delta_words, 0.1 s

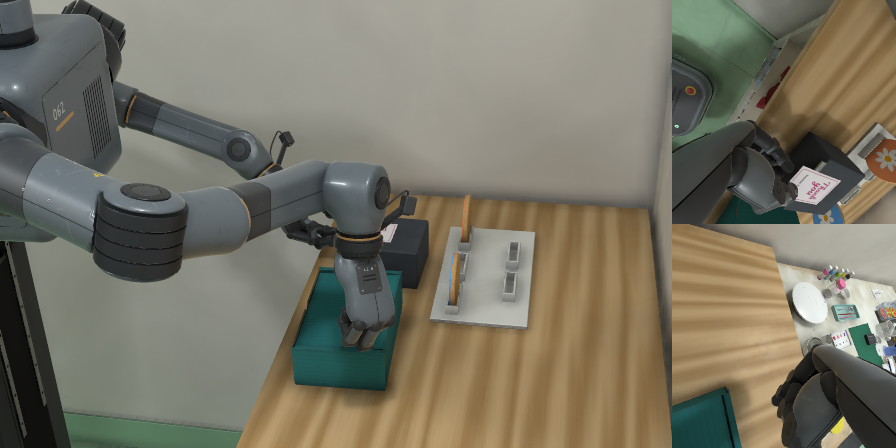R -7 846 1170, -30 89 34, 33 43 -84, 0, tips 23 43 81, 23 47 124, 6 44 75, -13 40 67. L -39 914 1598, 86 9 -50, 7 -100 -5, 13, tips 17 -32 124, 25 -61 125, 6 -63 125, -13 -40 67. Base. Camera 1781, -2 50 87, 100 4 0

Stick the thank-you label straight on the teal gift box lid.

R right 0t500501500i500501500m500501500r500500500 L right 13 down 2 near 7 tipaway 0 close 10t500495500i499507500m500505500r500499499
